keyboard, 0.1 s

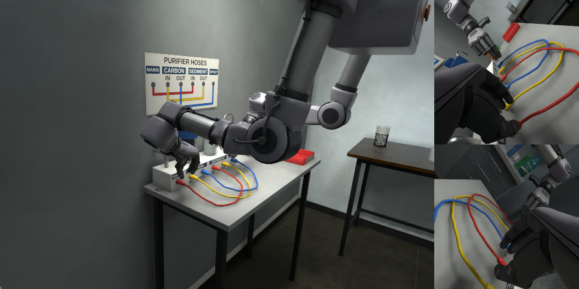R 83 328 1031, -36 93 -6, -43 -22 -88, 26, tips 15 26 124, 22 68 126, 5 67 125, -11 41 64, -27 38 59. L -87 334 825, -7 94 34, -64 22 -74, 26, tips 15 -26 124, 22 -68 125, 5 -68 126, -11 -40 64, -27 -38 58. Base. Camera 421, 1 27 96, 100 -4 0

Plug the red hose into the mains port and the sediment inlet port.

R> d20 r5 w10 ring 0 -1 0 L> d4 r5 s12
